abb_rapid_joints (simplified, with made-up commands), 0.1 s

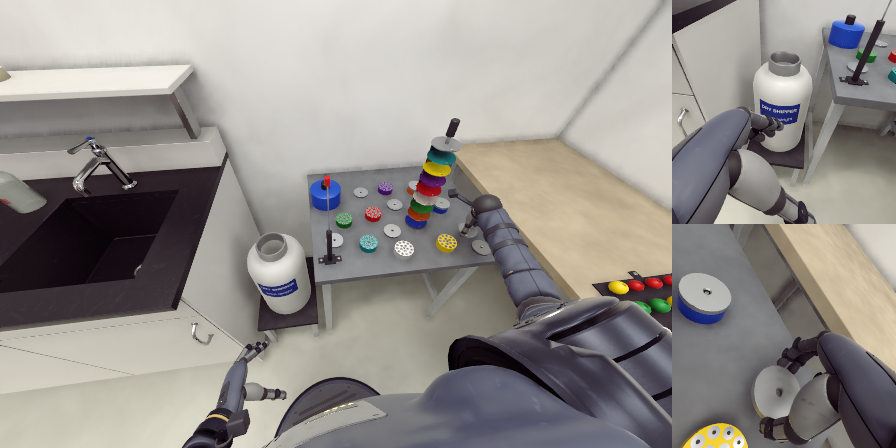R joints 5 43 16 74 11 -67 52, 446 -679 499, 2 -2 -100, 36 -93 2, 60, tips 15 7 124, 24 82 125, 6 82 125, -10 41 57, -22 41 52. L joints -44 26 -21 134 -1 -33 59, 262 80 509, 11 -63 -77, -98 -18 0, 96, tips 15 12 123, 21 -106 124, 4 -106 125, -13 -107 122, -28 -104 102. Torso joints 726. Base. Head -21 49. Camera 123 -29 1134, 61 -24 -75, -36 -93 0
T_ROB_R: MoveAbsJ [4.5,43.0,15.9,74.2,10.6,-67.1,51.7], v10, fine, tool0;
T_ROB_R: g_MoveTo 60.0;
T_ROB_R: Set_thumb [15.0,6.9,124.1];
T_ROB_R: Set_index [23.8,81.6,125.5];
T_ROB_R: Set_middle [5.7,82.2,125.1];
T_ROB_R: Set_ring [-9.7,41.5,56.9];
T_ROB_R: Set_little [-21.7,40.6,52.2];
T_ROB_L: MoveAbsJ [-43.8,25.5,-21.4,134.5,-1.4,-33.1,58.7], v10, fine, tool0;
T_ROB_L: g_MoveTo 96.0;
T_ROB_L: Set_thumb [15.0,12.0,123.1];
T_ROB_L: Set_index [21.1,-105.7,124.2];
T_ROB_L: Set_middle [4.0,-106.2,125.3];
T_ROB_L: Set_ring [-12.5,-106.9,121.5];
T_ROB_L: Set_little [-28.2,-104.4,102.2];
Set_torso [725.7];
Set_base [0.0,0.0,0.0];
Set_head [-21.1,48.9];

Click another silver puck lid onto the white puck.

T_ROB_R: MoveAbsJ [-1.4,40.0,16.4,85.6,8.3,-72.1,56.4], v500, fine, tool0;
T_ROB_R: g_MoveTo 45.1;
T_ROB_R: Set_thumb [14.9,28.9,122.1];
T_ROB_R: Set_index [22.5,70.2,124.4];
T_ROB_R: Set_middle [5.8,72.0,123.0];
T_ROB_R: Set_ring [-9.8,41.6,56.5];
T_ROB_R: Set_little [-21.6,41.6,51.4];
T_ROB_L: MoveAbsJ [-43.7,25.5,-21.4,134.4,-1.4,-33.1,58.7], v10, fine, tool0;
Set_base [-0.1,0.0,0.0];
